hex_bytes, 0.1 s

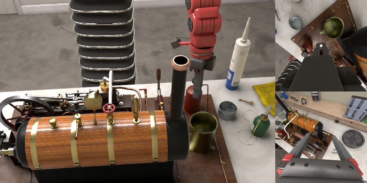R -461 467 644, 48 62 -62, -85 16 -50, 80. L 166 716 683, 0 98 -18, -46 -16 -87, 9. Camera 1782, -2 72 70, 100 3 0

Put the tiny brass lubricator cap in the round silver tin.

80080080080080080000086D75A8527FE8418D4E7D
